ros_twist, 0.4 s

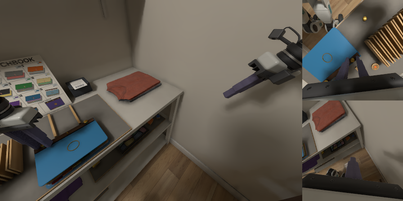R 457 -343 186, 31 33 -89, 10 -94 -31, 0. L 359 387 67, 0 0 -100, -13 99 0, 27. Base. Camera 154 -6 438, 75 -5 -66, -7 -100 0

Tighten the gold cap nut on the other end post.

right_twist: {linear: {x: 0.000, y: 0.000, z: 0.000}, angular: {x: 0.00, y: 0.00, z: 0.00}}
right_gripper: {position: 0.000}
left_twist: {linear: {x: 0.000, y: 0.000, z: 0.000}, angular: {x: 0.00, y: 0.00, z: 2.08}}
left_gripper: {position: 0.027}
cmd_vel: {linear: {x: 0.000, y: 0.000}, angular: {z: 0.000}}
